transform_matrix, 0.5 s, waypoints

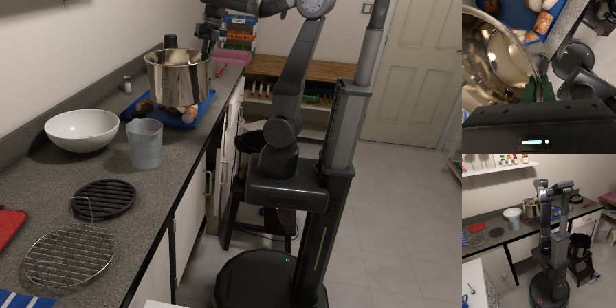R 374 -152 1293, 15 9 -98, -84 -51 -18, 11. Base. Camera 154 1137 1640, 7 -86 -50, -99 -11 6
matrix: 0.519 -0.841 0.153 0.374 -0.855 -0.510 0.094 -0.152 -0.001 -0.180 -0.984 1.293; gripper: 0.011
base: 0.000 0.000 0.000

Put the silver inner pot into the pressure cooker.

matrix: 0.499 -0.849 0.175 0.221 -0.867 -0.488 0.103 -0.270 -0.002 -0.203 -0.979 1.242; gripper: 0.000
